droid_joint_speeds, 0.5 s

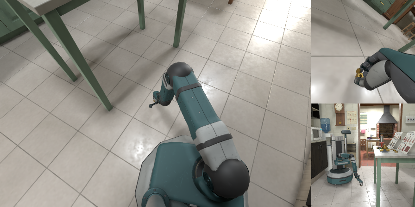R joints -30 79 91 -28 7, 527 297 72, -3 7 -100, 91 42 0, 11, tips 16 33 124, 21 59 125, 4 57 126. Torso joints 108. Base. Head 12 62. Camera 3 186 1041, 46 10 -88, 21 -98 0

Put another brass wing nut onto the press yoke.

[0.00, -0.65, 0.52, 0.13, 0.00, 1.00, 0.001, 0.007, -0.004, -0.001, -0.003, -0.001, -0.001, -0.004, -0.003, 0.000, 0.000, 0.000, 0.000, 0.00, 0.00]
